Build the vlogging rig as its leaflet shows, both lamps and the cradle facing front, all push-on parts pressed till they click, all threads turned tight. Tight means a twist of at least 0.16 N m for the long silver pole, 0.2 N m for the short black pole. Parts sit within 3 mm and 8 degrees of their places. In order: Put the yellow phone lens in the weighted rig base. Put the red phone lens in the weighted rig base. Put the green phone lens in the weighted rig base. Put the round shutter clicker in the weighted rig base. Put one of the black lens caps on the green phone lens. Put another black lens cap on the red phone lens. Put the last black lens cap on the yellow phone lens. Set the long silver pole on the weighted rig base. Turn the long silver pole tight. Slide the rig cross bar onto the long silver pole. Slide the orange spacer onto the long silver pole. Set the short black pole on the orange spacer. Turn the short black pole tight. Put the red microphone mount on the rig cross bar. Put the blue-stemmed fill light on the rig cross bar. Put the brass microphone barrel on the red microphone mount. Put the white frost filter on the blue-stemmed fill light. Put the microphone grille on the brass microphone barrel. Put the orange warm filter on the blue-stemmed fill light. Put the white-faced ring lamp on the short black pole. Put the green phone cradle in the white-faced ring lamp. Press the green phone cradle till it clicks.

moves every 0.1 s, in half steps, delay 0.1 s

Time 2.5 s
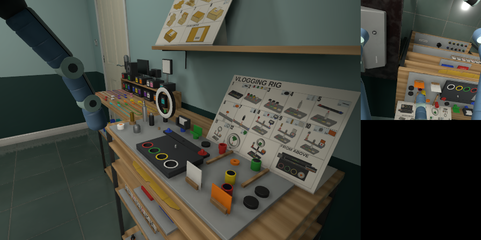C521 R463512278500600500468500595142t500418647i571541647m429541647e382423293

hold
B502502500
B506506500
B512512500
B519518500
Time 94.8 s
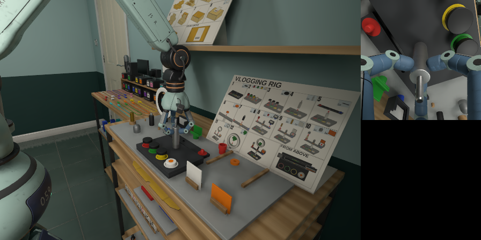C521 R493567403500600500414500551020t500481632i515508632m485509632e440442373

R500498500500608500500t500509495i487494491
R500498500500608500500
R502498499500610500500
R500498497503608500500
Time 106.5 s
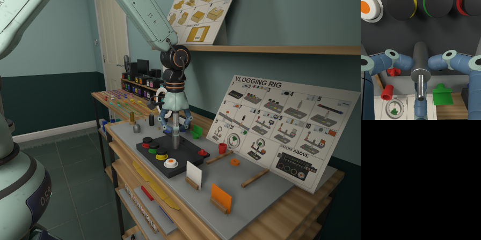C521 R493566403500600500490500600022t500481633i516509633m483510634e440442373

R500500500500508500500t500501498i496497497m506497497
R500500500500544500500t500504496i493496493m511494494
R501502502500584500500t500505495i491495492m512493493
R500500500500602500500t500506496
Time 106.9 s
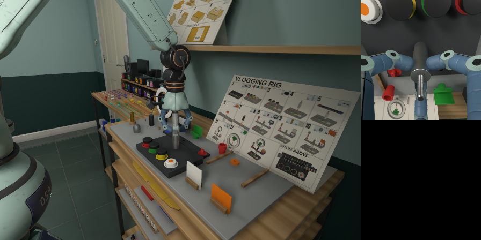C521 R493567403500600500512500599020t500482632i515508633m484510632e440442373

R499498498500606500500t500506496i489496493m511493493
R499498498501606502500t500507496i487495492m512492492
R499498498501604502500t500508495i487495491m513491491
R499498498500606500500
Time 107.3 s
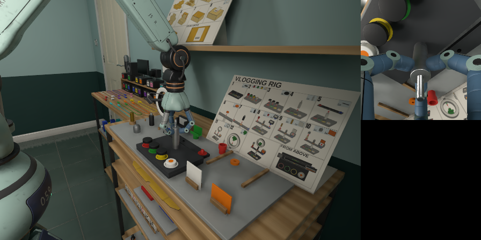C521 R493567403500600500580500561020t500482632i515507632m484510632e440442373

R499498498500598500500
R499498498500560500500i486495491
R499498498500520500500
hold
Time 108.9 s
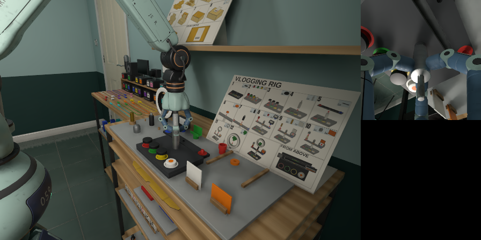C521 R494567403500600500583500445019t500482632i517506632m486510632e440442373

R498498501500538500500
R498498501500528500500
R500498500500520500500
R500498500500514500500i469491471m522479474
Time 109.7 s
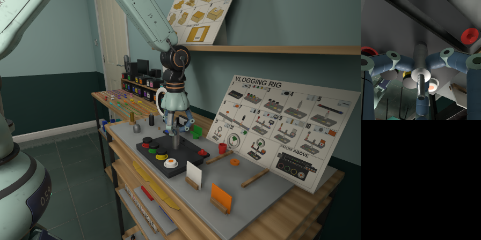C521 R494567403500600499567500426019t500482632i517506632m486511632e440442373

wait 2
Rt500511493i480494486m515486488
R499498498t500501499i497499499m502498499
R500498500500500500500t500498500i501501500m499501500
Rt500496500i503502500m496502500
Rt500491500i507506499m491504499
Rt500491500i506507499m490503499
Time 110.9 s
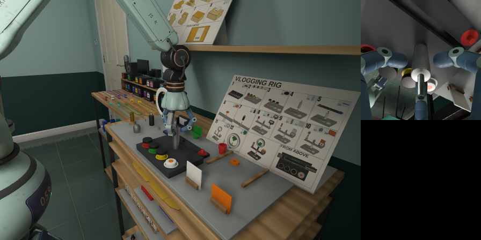C521 R494566403500600499567500426038t500473632i524513632m477514632e440442373

R500498500t500497500i502502500m497501500
R499484498
R499464498
R498436501
R498414504500494500500
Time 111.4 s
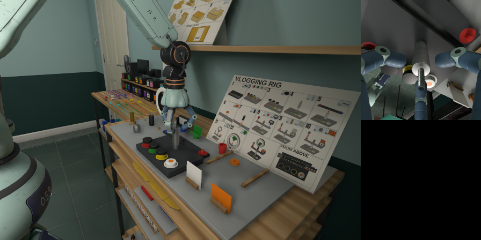C521 R493561403500600499567500426044t500470632i525515632m474515632e436439371

R496420518500474500500
R493442533498452501500t500502500i496498500m504498500
R491476547498440501500t500510500m509495500
R489508554500438500500i496498500m504498500
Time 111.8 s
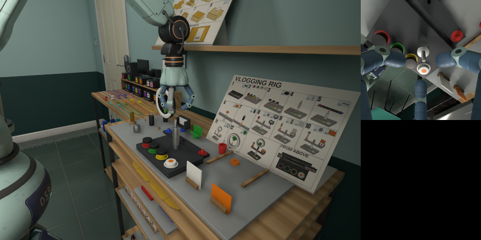C521 R492546408500600499584499445041t500471632i524514632m476514632e431435371

R488532560500438500500t500505500i496497500m504497500
R487544561500436500500t500502500i496497500m503498500
R486554564500438500500t500501500i496497500
R487560565500438500500t500502498i494497497m506497497
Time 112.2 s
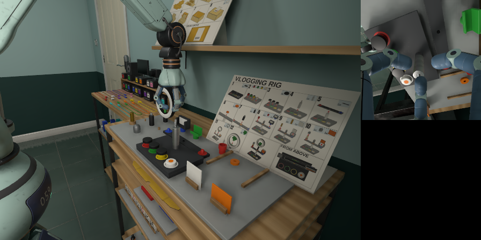C521 R490553421501600499600499490028t500479632i520511632m481511633e434441379

R486568567500438500500t500501500i498499500m501500500
R486574567500438500500t500505497i492496495m508495495
R488568563501446502500t500500501i501501501m498501501
R487562555501452502500
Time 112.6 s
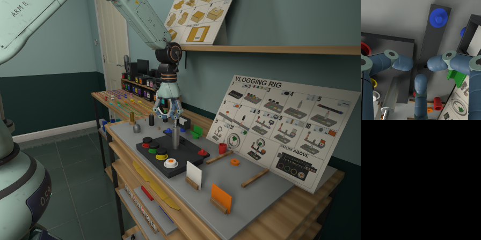C521 R487568436500600498593500536017t500482631i514508630m486508630e439451391

R490548543502464499500t500498502i504502503
R492534532502478499500
R496522521
R498516514500498500500
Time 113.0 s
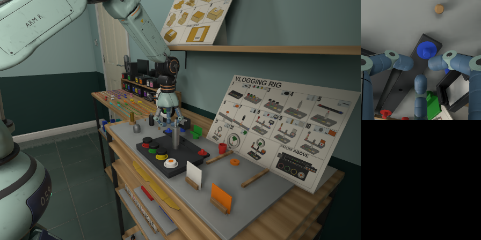C521 R485578445500600499582500557024t500480632i517510632m483510632e441458397

R498508507
hold
hold
hold
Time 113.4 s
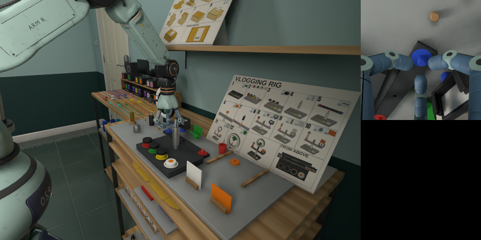C521 R484579446500600499582500557024t500480632i517510632m483510632e441458398

R501514502501500502500
R501526502t500505500i496498500m504498500
R501526502
R500520500t500505500i496498500
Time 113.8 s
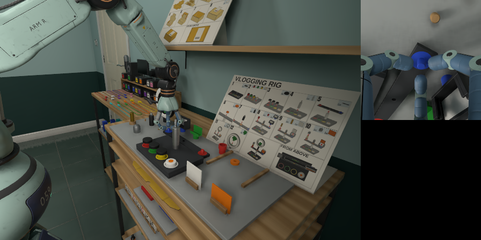C521 R484583446500600499582501557020t500482632i516509633m484509632e442461399

R500512500t500504500i496497500m504498500
Rt500504500i496497500m504498500
Rt500504500i496497500
Rt500502500i496498500m504498500
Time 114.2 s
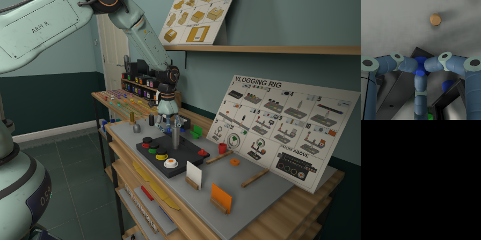C521 R484585446500600499582501557010t500488633i511506633m488507632e443462399

Rt500504497i494497496m506496496
Rt500513490i482490484m518489484
Rt500521481i474485470m526485470
Rt500522480i473485468m527484468
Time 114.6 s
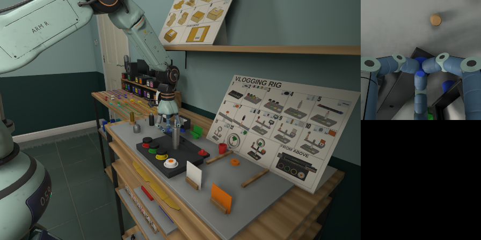C521 R484585446500600499582501557007t500489632i509505632m489506632e443462399

hold
hold
R502480499i473484468
R505456496
R513428490
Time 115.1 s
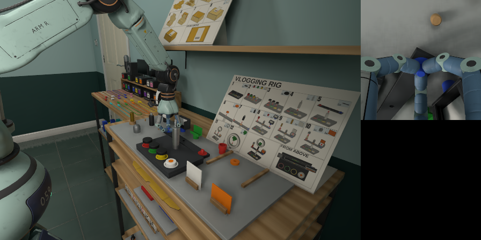C521 R485582446500600499582501557007t500490632i509506632m489506632e442459398

R521406484
R528390474500510500500
R530388464500524500500
R531400458500544500500
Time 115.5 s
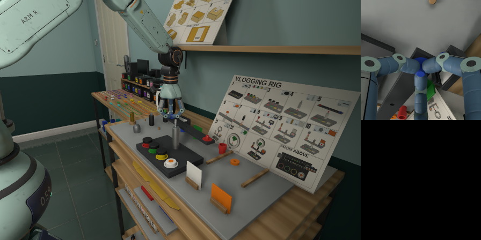C521 R490561442500600500585500552007t500490632i509506632m489506632e438448389

R530418454498558501500
R527438454498564501500
R523454454498566501500
R520468454498566501500
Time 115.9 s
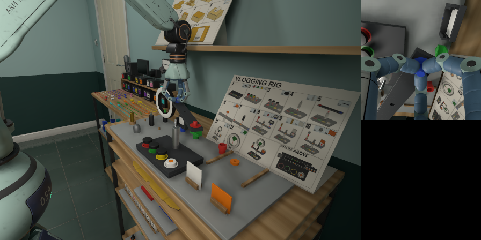C521 R496545432499600501599501511007t500490632i509506632m489506632e436442381

R520478457501564502500
R518484458501566502500
R517488457498566501500
R515492458497564502500
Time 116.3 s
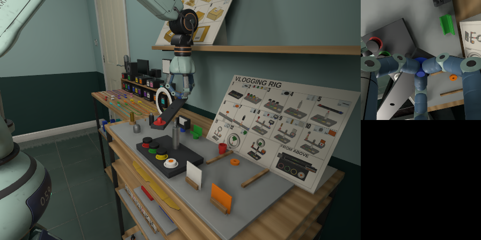C521 R500540422499600502592502462007t500490632i509506632m489506632e436440376

R513496457498564501500
R513500457498566501500
R514504459500564503500
R515506458500564503500
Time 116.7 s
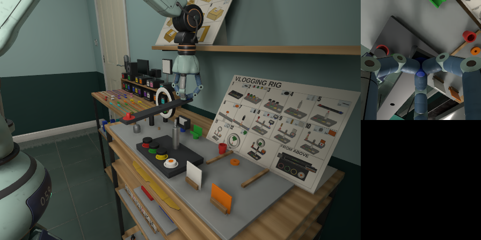C521 R503539413499600502563503422007t500490632i509506632m489506632e436439372

R513508457498564504500
R510510457498566504500t500521481m528484467
R511512459500566503500
R513512457500566503500
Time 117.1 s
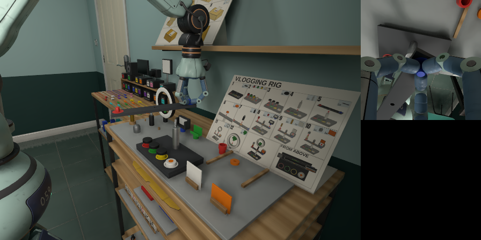C521 R506542403498600503518504402007t500490632i510505632m490506632e437438368

R511512456498564504500
R510514457498564504500
R510516457498564504500
R511518456498564504500
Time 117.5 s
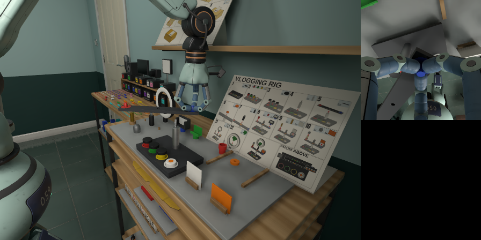C521 R508545394497600504468503405007t500489632i510505632m490506632e439439365

R511516456500564503500
R510514457500560503500
R509510463497552502500
R506508472498534501500
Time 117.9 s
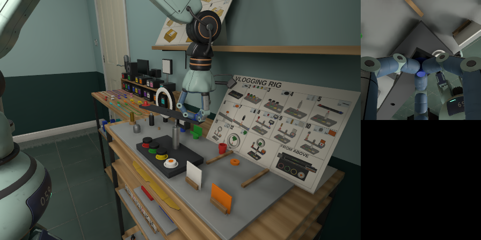C521 R510548384497600504429501430007t500489632i510505632m490506632e441440362

R504504479500516500500
R501500489501506502500
hold
hold
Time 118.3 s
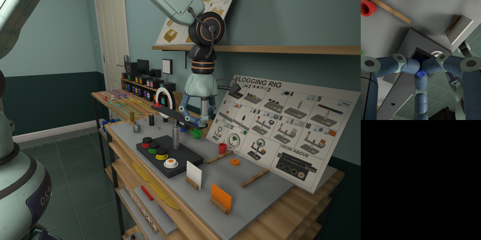C521 R511549381497600504421500439007t500489632i510505632m490506632e442440361

R500506500498500501500
R502512499
R503514500
R500514500501500502500
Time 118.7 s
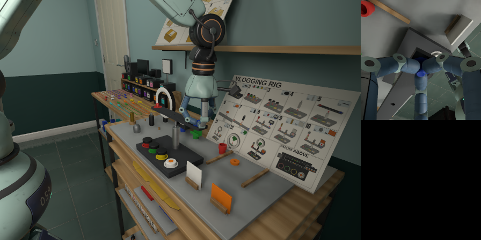C521 R511551381497600503421499439007t500489632i510505632m490506632e443441361

R498514501
R500514500
hold
hold
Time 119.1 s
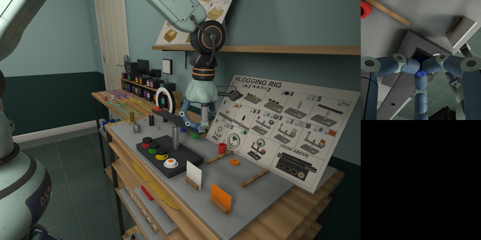C521 R511554381496600503421499439007t500489632i510505632m490506632e444442361

hold
R500514500500500503500
R500526500i473484469m528485466
R500526500500500503500
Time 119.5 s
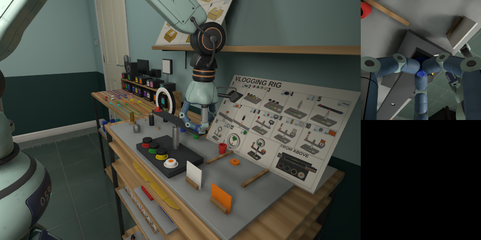C521 R511556381495600503421498439007t500489632i510505632m490506632e446443362

R500518500498500501500
R500508500
hold
hold
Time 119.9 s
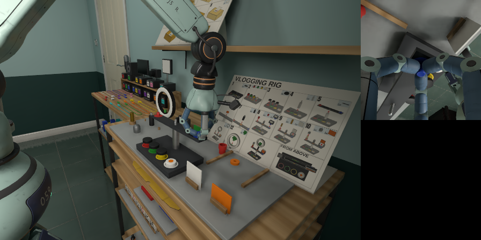C521 R511559381495600502421497439007t500490632i510505632m490506632e447445362

Rt500511492i484491487m517490485
Rt500500501i499500500m501500500
Rt500498500i502501500m498501500
Rt500496500i504502500m496502500
Rt500492499i507504499m493504499
Rt500491500i507504500m493504500
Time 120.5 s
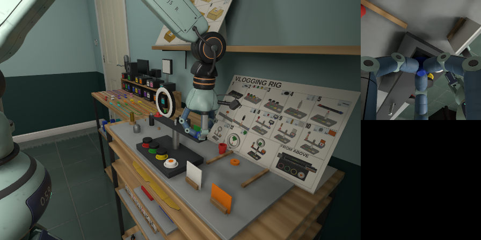C521 R511559381495600502421497439012t500486632i512507632m487508632e447445362

Rt500495500i505503500m496502500
Ri502501501
R500496500m501499500
R500482500
